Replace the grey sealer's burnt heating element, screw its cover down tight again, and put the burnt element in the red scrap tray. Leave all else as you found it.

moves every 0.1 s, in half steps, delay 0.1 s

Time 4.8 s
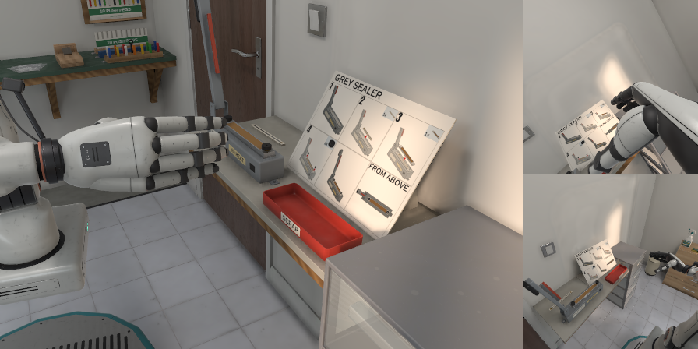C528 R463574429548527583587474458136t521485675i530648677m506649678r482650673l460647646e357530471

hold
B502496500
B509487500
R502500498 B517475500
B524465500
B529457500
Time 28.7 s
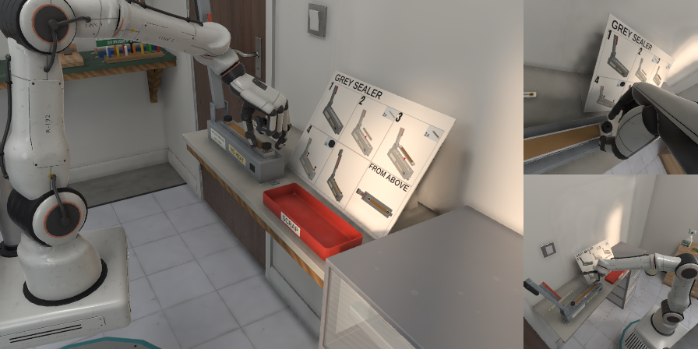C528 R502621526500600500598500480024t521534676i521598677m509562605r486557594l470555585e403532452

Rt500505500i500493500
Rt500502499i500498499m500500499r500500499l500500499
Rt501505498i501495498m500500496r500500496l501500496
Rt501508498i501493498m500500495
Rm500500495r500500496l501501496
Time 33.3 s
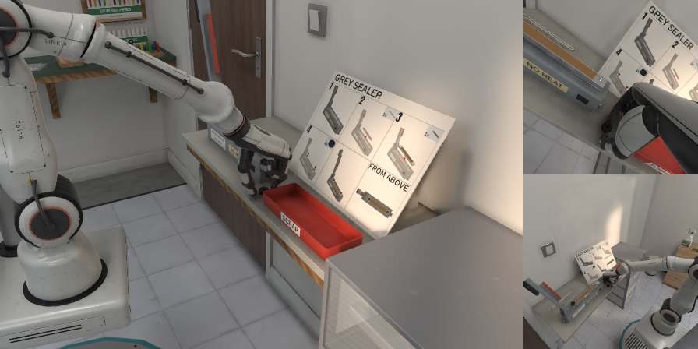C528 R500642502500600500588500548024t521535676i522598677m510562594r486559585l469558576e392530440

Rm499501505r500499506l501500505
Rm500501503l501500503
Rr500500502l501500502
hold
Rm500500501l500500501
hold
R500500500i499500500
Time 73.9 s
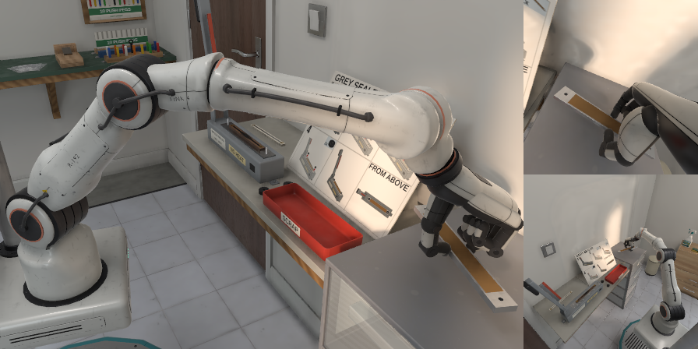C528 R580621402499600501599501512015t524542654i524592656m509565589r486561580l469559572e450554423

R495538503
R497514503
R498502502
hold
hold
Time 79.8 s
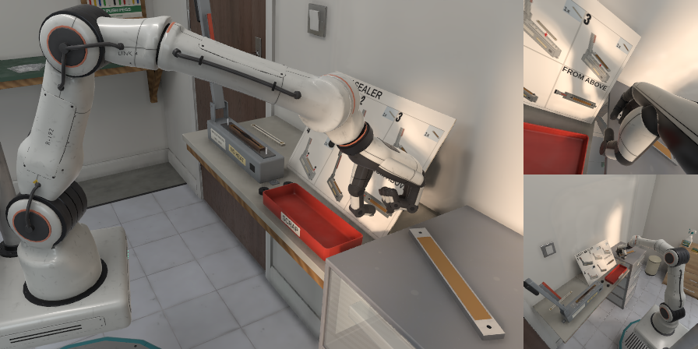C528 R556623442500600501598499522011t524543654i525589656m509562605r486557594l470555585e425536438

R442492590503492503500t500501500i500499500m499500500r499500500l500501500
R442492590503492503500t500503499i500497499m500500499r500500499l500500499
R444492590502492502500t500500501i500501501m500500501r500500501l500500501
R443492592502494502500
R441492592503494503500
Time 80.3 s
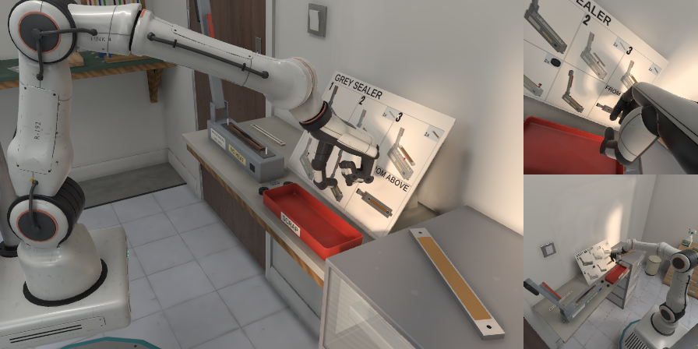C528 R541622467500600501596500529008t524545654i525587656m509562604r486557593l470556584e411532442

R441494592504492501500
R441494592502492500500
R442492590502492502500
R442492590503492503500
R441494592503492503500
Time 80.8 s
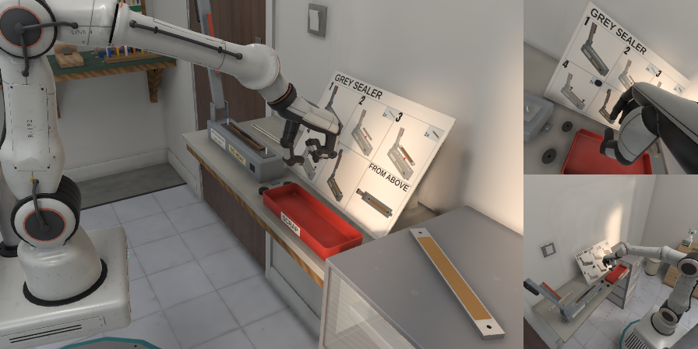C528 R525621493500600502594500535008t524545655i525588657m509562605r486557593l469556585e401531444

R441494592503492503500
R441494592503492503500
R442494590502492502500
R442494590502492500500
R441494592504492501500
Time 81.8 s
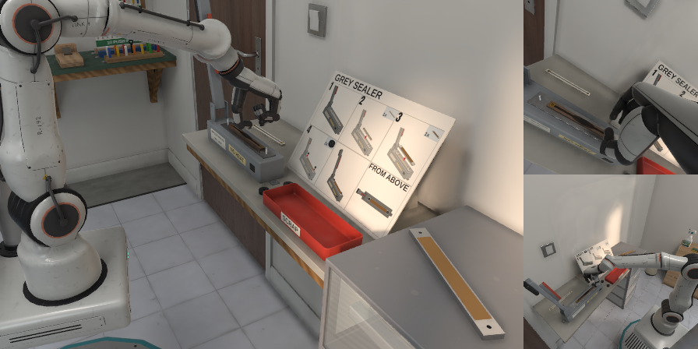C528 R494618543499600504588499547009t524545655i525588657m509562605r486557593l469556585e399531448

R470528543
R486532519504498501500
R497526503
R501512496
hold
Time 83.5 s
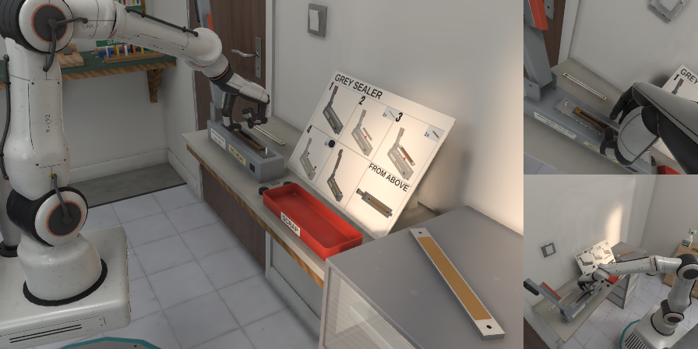C528 R487625554498600505587500549009t524545655i525588657m509562605r486557593l469556585e402531452

hold
hold
R498504498
R498512498
R500516498
R500516498
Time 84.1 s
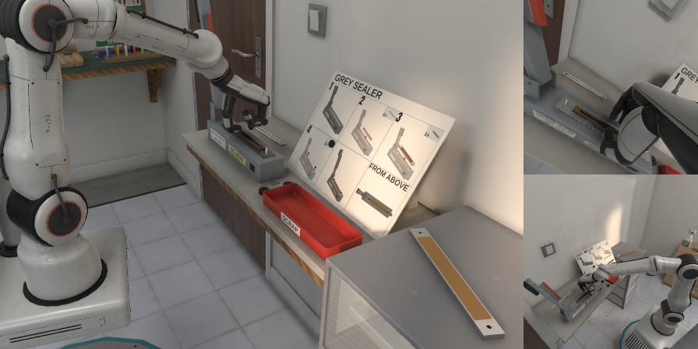C528 R487626554498600505587500549009t524545655i525588657m509562605r486557593l469556585e402532453

R498514498
R498512498
R498510498
R500510498
R500506498
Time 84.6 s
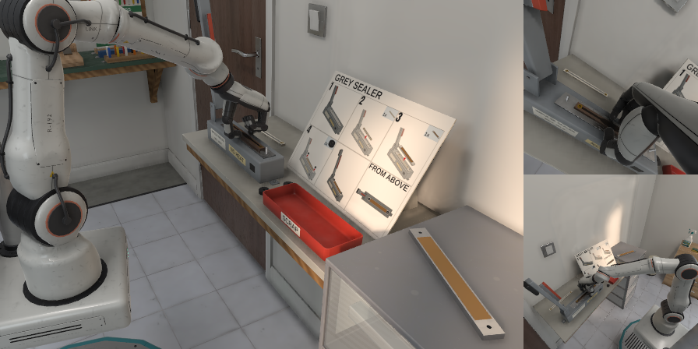C528 R487630554498600505587500549009t524545655i525588657m509562605r486557593l469556585e403532454

hold
Rt500503500i500498500
Rt500505500i500495500
hold
Rt500503500i500496500
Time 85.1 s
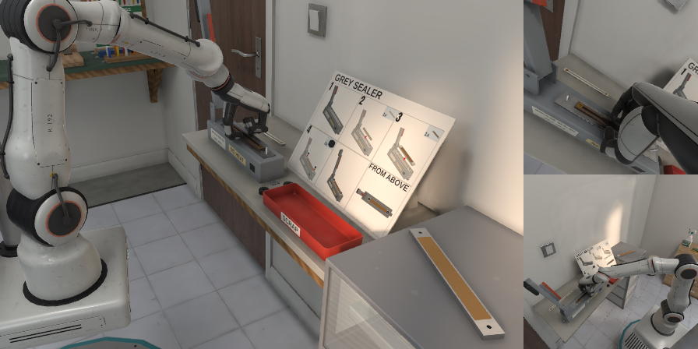C528 R488631554498600505587500549005t524548655i525586656m509562605r486557593l469556585e403532454

Rt500498500i500500501
Rt501503498i501496498m500500499r500500499l501500499
Rt501508496i502491496m500500496r500500496l501501496
Rt501512495i502488494m500500495
Rt501511495m500500495r500500496l501501496
Rt501513495i502488495m500500496r500500496l501501497
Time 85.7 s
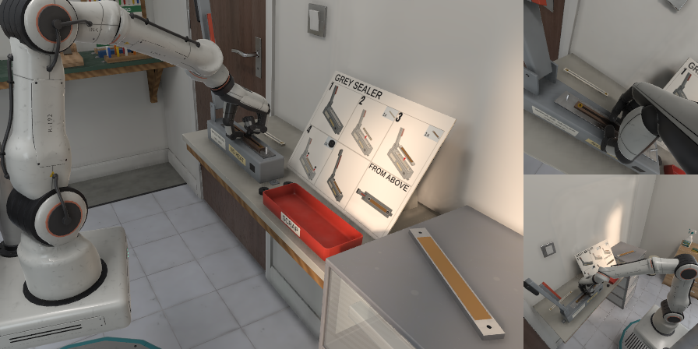C528 R488631554498600505587500549000t525550654i526582656m509562600r486557590l470556581e403532454

Rm500500496r500500496l501501497
Rm500500496r500501496l500501497
Rm500500496r500501496l500501497
Rm500500496r500501496l500501497
R498498498m500500496r499501497l500501497
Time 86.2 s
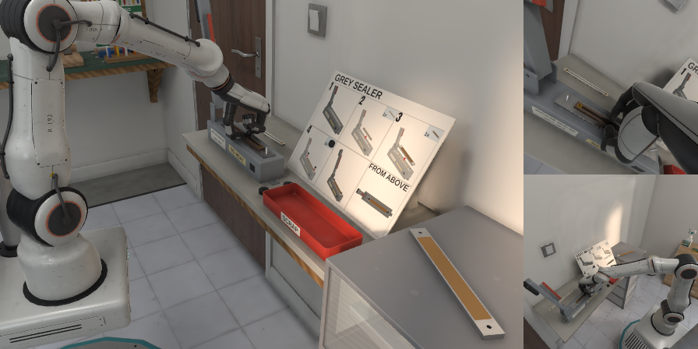C528 R488631554498600505587500549000t525550654i527582656m509562594r486558583l470558576e403532454

R498496498
R500492498500498500500m500502498r499502498l500501498
R500490498
R498488498
R498488498m500501499r500502499
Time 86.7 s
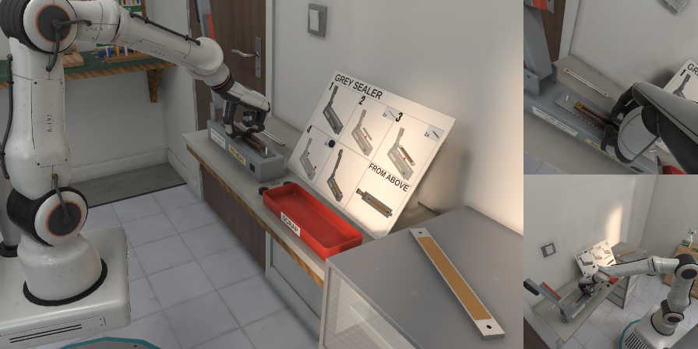C528 R488630554497600505587500550001t525550655i527582657m509564590r486560580l469560572e403532454

R498488498
R500486498
R500482498
R498482498
R498488498
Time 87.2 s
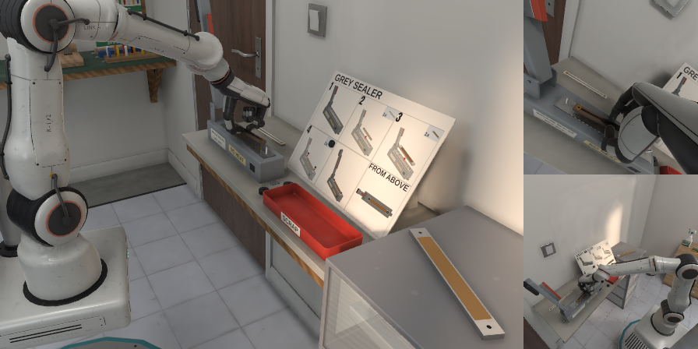C528 R488627554498600505587500550001t524550655i527582657m509564589r486561579l469560572e402532453

hold
hold
R503488486
R506476473
R512462455
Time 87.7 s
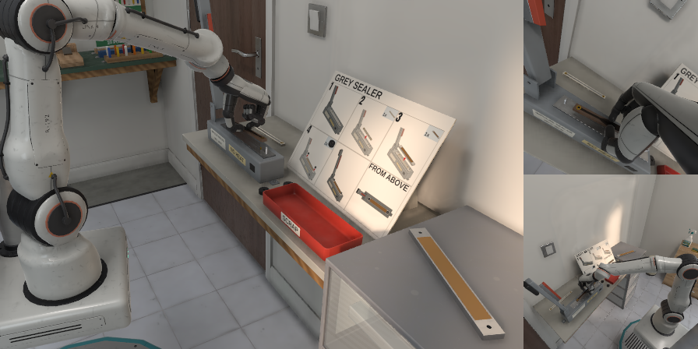C528 R488624552498600505587500550001t524550655i527582657m509564589r486561579l469560572e402531452

R517452440
R518442426
R520436418
R522432415
R525432413
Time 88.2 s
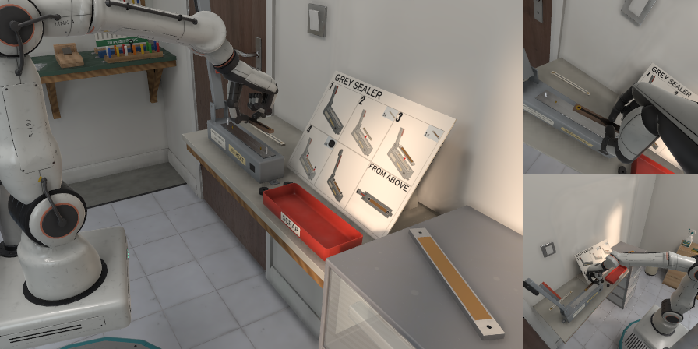C528 R492610534498600506587499550001t524551655i527582657m509564589r486561579l469560572e394530442

R525432413
R523432413
R525438411496502499500
R528442408
R533456405498506502500
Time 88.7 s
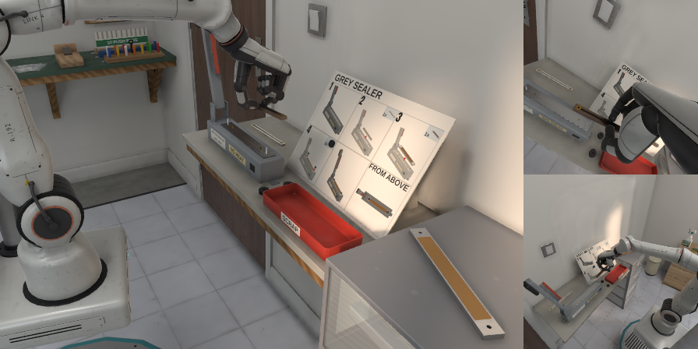C528 R499593510498600505587499549001t524551655i527582657m509564589r486561579l469560572e385531436

R537468402500510502500
R540482398500512502500
R543492397498512500500t503512494
R545498397498512500500
R545500397498512502500
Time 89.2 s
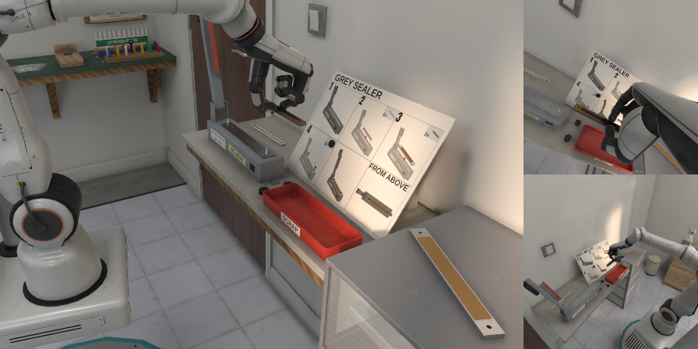C528 R509587484498600507591499541001t525550655i527582657m509564589r486561579l469560572e382531438

R545502395498512502500
R545500397498512500500
R545500397498512500500
R545500397498512500500
R544502401500510500500
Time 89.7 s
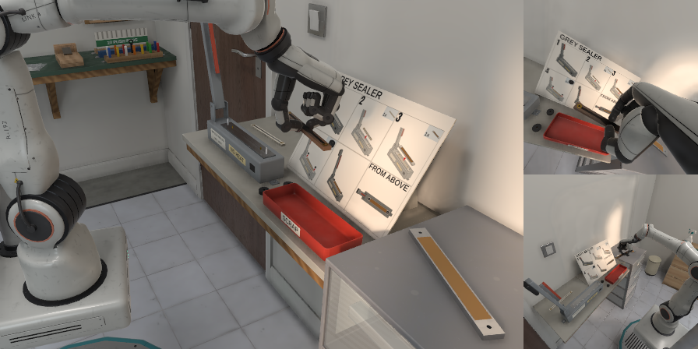C528 R521587456498600508595500531001t525550655i527581657m509564589r486561579l469560572e389530441

R548502400500510500500
R552500401500512500500
R554500403498512500500
R553500407498512500500
R555500407498512500500
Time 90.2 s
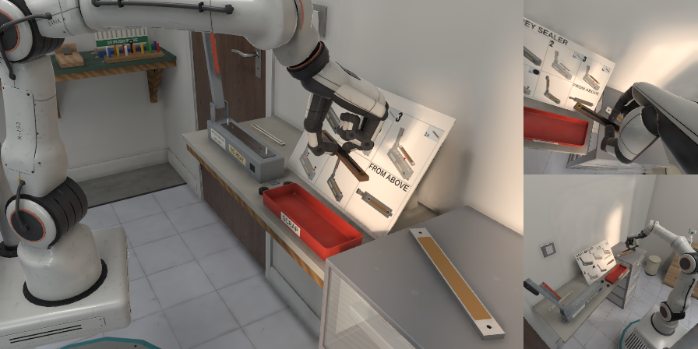C528 R534587429498600509598500522001t525550655i527582657m509564589r486561579l469560572e404531438

R557502408498512500500
R557506408500512498500
R551524415500512498500
R545544426498510498500
R531566451498506498500
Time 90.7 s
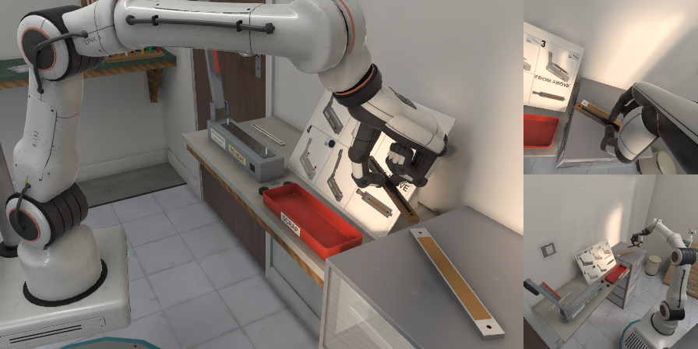C528 R549591405498599510599501511001t525550655i527582657m509564589r486561579l469560572e422536429

R516582475498504498500
R504586493
R500578502
R497572503
R497568503
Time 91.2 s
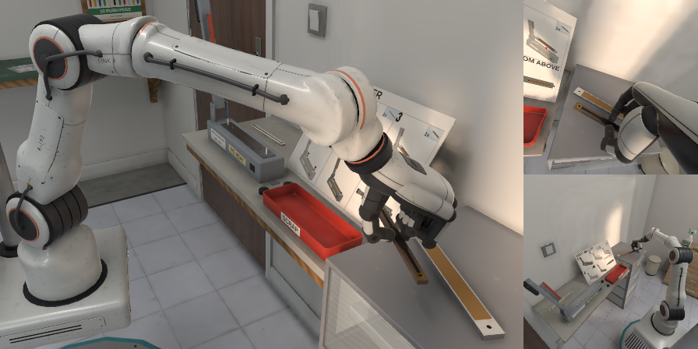C528 R553612399498599510600501509001t525550655i527581657m509564589r486561579l469560572e427539426

R498560502
R498552502
R498544502
R498538502
R498530502
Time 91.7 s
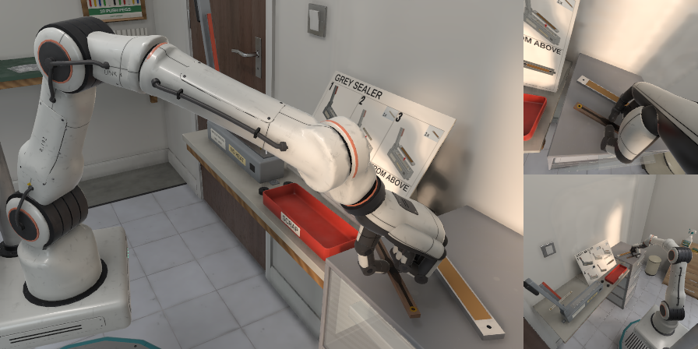C528 R553627399499600510600500509001t525550655i527581657m509564589r486561579l469560572e429540425

R498524502
R498518500
R498512502
R498504500
Rt502510495i501491495
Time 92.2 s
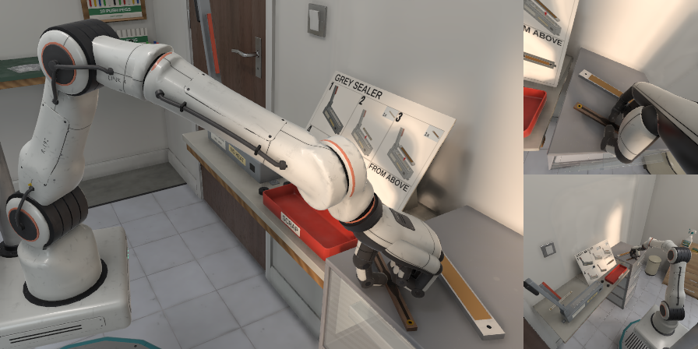C528 R553633400499600510600500509001t525550655i527582657m509564589r486561579l469560572e431540424

R498498500t500503499i500497499
Rt500499500i500501500
Rt500498500
Rt500498500i500502500
Rt500498500i500502500
Rt500495500i499506500m500499503r500499502l500499502
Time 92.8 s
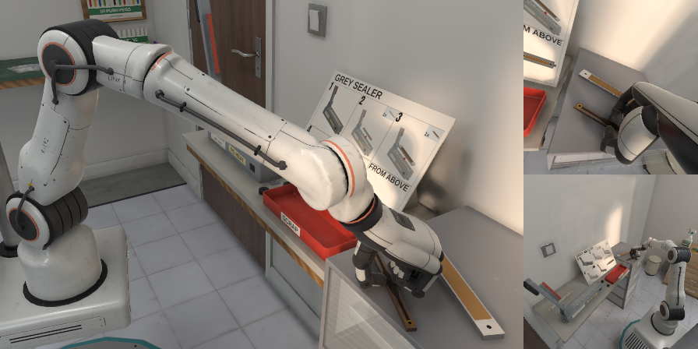C528 R553633399499600509600500509004t525548655i526583657m509564589r486561579l469560572e431540424

Rt500495500i499506500m500499508
Rm500499508r500497508l501497507
Rt499499500m500500509r500498505l502496506
Rm500499507r500496506l501498507
Ri499500500m500499506r500498505l501499505
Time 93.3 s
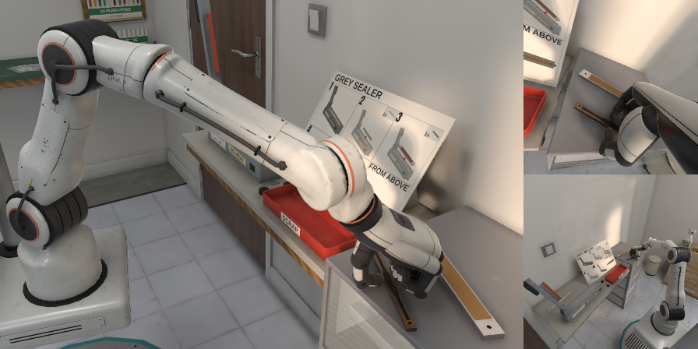C528 R553634399499600510600500509012t525543655i525590657m509563598r486558586l470556579e431540424

Rm500499504l500501504
Rr500500503l500500502
Rr500501502l500500501
Rr500501502
hold
hold
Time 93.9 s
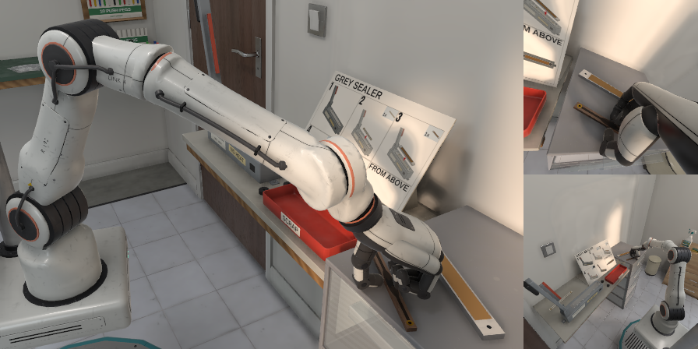C528 R553633399499600510600500509011t524543655i525590657m509561605r486557593l469555584e431540424

hold
R497498503
hold
hold
R498498502
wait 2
R498486500
R498470502
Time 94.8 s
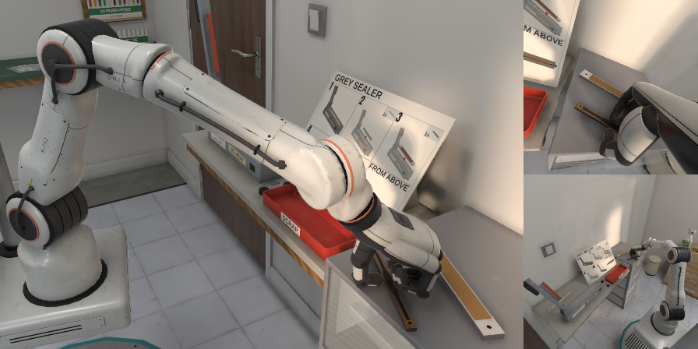C528 R553633400499600510600500509011t524543655i524590657m509561605r486557593l469555584e430540425

R494450511
R488440528
R479454561500496502500
R470478590500494502500
R468492603498492502500
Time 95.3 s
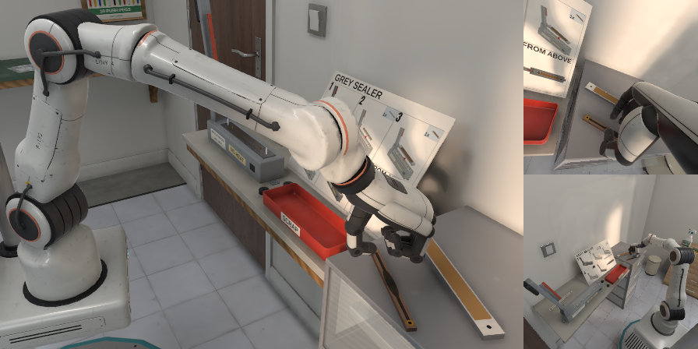C528 R550622409498600509599500511011t524543655i524590657m509561605r486557593l469555584e425537428

R465490607500492502500
R465492605500490502500
R466494603500490502500
R466494603499492504500
R465492605501492504500
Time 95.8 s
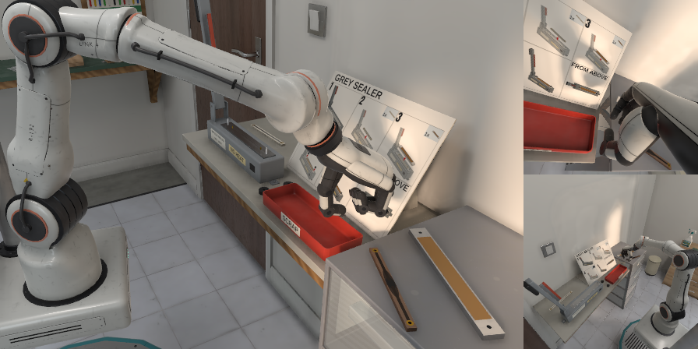C528 R541621438497600507598502518011t524543655i524590657m509561605r486557593l469555584e413533437

R465492605502490502500
R466494603500490502500
R466494603500492502500
R465494605502492502500
R466494603502490502500
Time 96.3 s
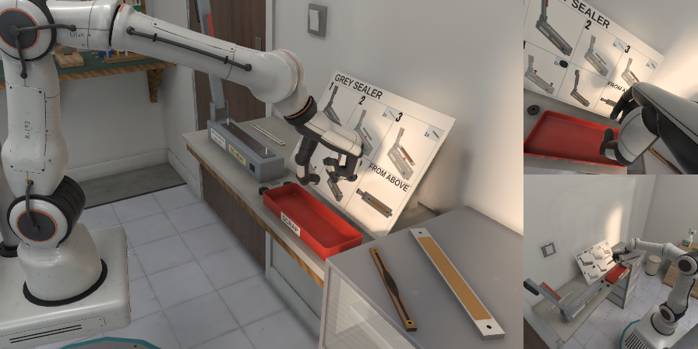C528 R532619466495600505597504526011t524543655i524590657m509561605r486557593l469555584e405531441

R466492601502490502500
R466492603502490502500
R466494603502492502500
R466494603500492502500
R466494603500490502500
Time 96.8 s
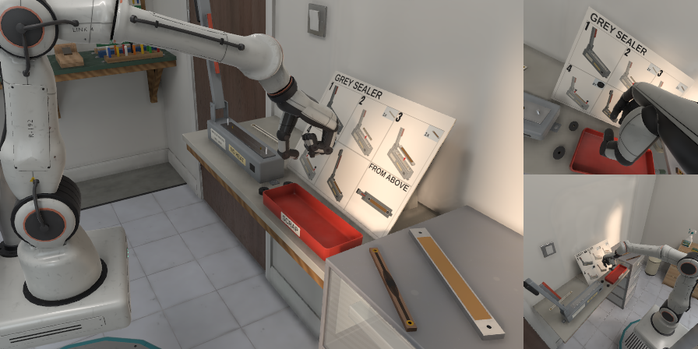C528 R523618495493600503594506534011t524543655i524590657m509561605r486557593l469555584e403531444

R466494603502490502500
R466496603502492502500
R469496606502492502500
R473498605502492502500
R479502606502490502500
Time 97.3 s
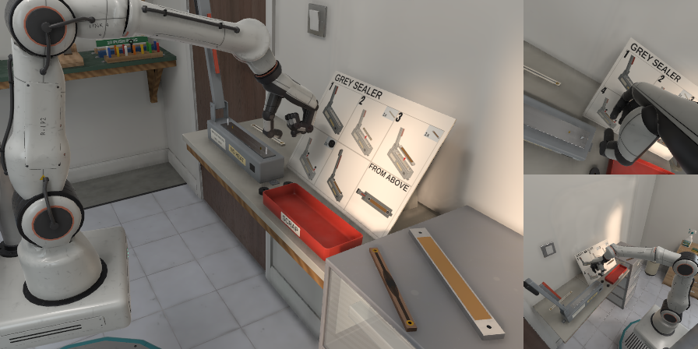C528 R514617524491600501591508541011t524543655i524590657m509561605r486557593l469555584e406532449

R484508605502490502500
R491512607502492502500
R500516604502492502500
R506520604502490500500
R513524603502492500500
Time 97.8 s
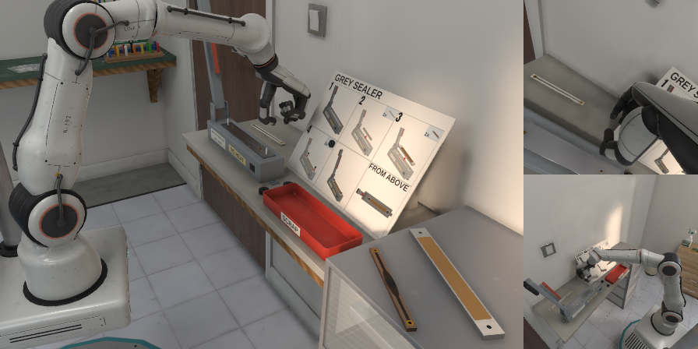C528 R512620553489599499587510548011t524543655i524590657m509561605r486557593l469555584e417536462

R513524601502494500500
R512526599
R503532599504498499500
R492538596
R478542593
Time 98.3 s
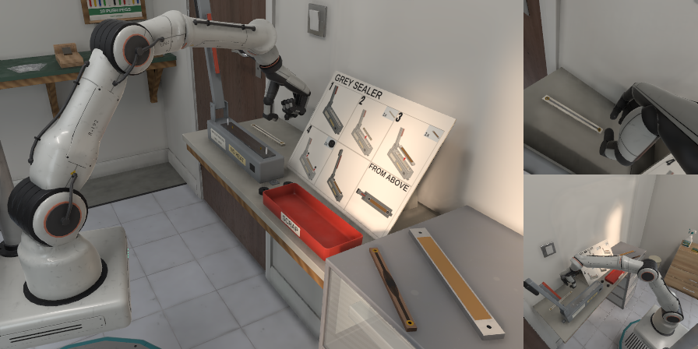C528 R514628581488599498585512552011t524543655i524590657m509561605r486557593l469555584e429549482

R467542585
R464542570
R468540553502500498500
R478532526
R487524503
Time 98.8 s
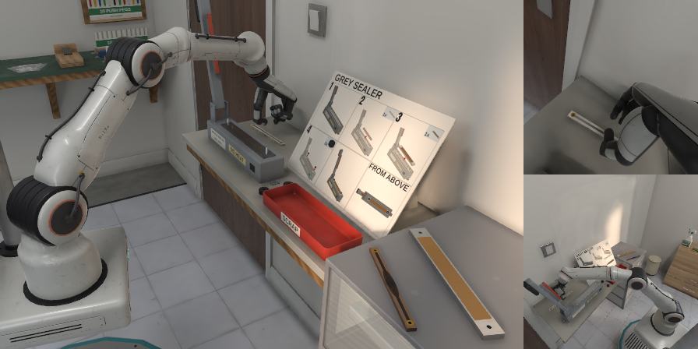C528 R506640601488599498585511552011t524543655i524590657m509561605r486557593l469555584e431560496

R495512495
hold
hold
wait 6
R499496496
hold
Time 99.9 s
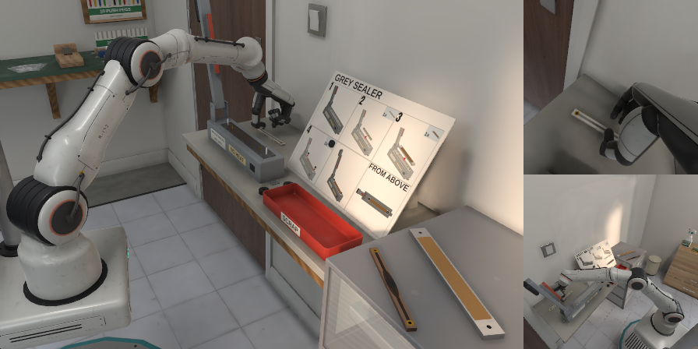C528 R505642601488599499585510552011t524543655i524590657m509561605r486557593l469555584e430560496

hold
hold
R496504491500500498500
R493512486
R492516488502500498500
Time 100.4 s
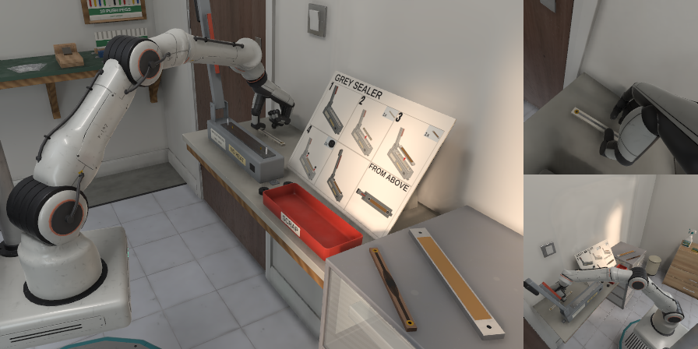C528 R505643600489599499585510552011t524543655i524590657m509561605r486557593l469555584e430559495

R497516495
R498514498
R498512498
R498510498
R498508498
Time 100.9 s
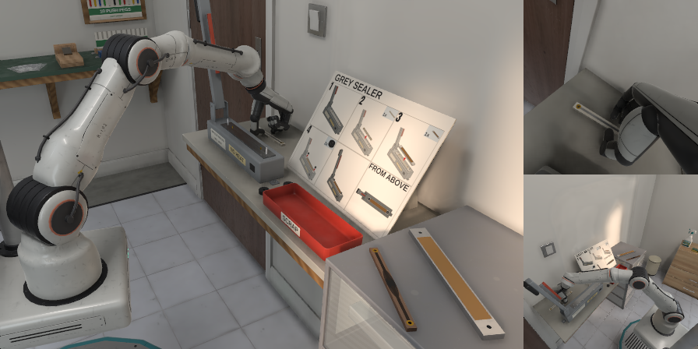C528 R505648599490599500585509552011t524543655i525590657m509561605r486557593l469555584e429558494

R498506498
hold
Rt500503500i500498501
Rt500505500i500496501
hold
Rt500504500i500495500
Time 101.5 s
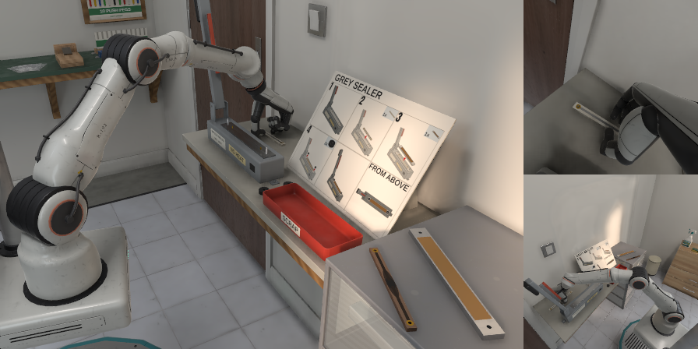C528 R505648600490600500585508552008t524546655i525588656m509561605r486557593l469555584e429558494

Rt500497500i500495500
hold
Ri500496501
Ri500496501
Ri500496501
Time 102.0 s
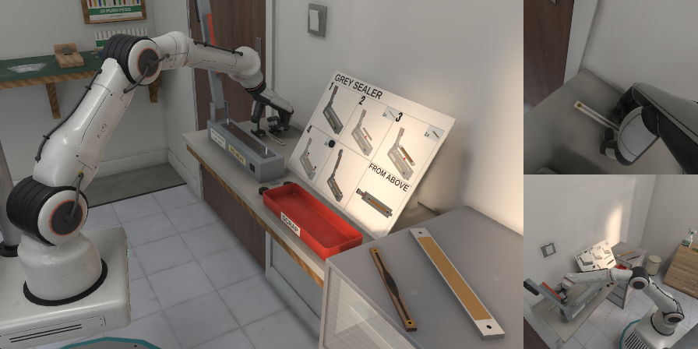C528 R505648600490600500585508552006t524545655i526582656m509561605r486557593l469555584e429558495

Ri500495500
Ri500495500
Rt501507498i501497498m500500499r500500499l501500499
Rt501511496i501495496m500500496r500500496l501501496
Rt501507498i501498498m500500495
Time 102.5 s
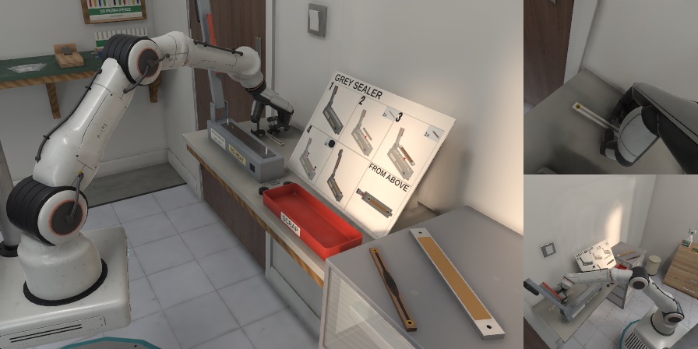C528 R505648600490599500585508552003t524544655i526577657m509561605r486557593l470555584e429558495

Rt500505499i500498499m500500496r500501496l500501497
hold
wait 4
R498500498
R498496498
R498490498
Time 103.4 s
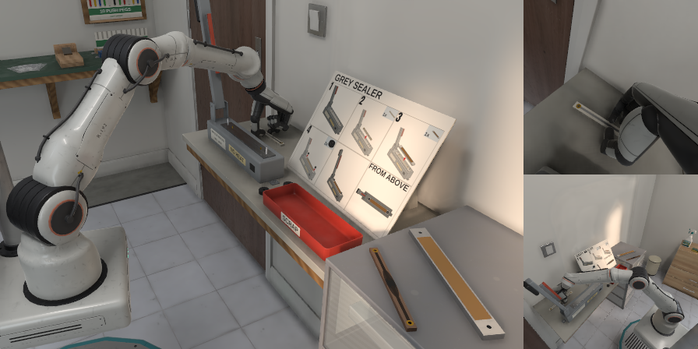C528 R505648599490599500585509552003t524546655i526578656m509562600r486558588l470557580e429558495

R498484498
R498480498
R498478498
R498478498t501506498i501494498m500500499r500501499l500500499
R498480498
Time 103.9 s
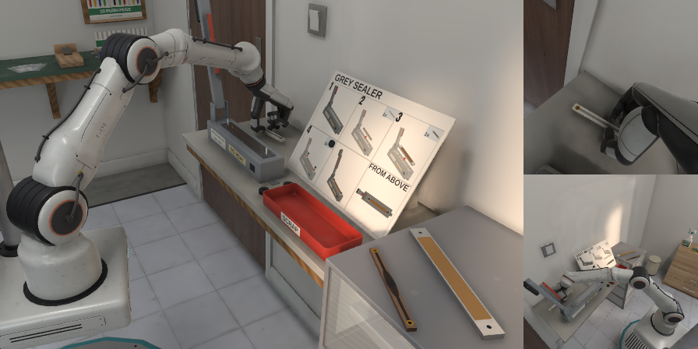C528 R505644599490599500585509552002t524547655i526578657m509562599r486558588l470557580e429558494

Rt501508497i501493497m500501497r499501498l501500498
R500494498t501509497i501492496
Rt501510496m500500498r500500498
Rt501511496i502491495m500500498r500501498l500501499
hold
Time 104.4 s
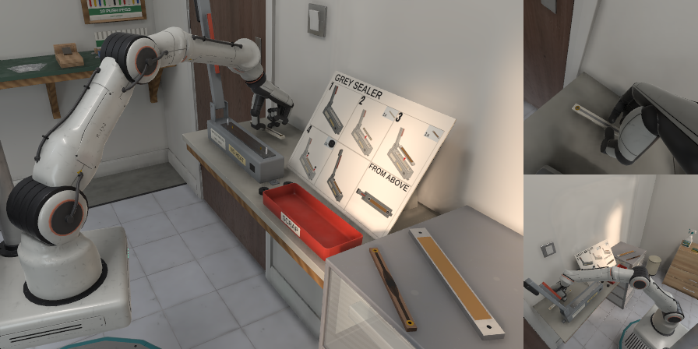C528 R505643599490599500585509552002t524547655i526578657m509562596r486558586l470557578e429557494

Rt501512495i502489494m500500498r500501498l500501498
hold
R501498494t502513494m500500498r500501498
R504500489i502488493l501500499
R512502482t502514494i503487493m500501498r499501498
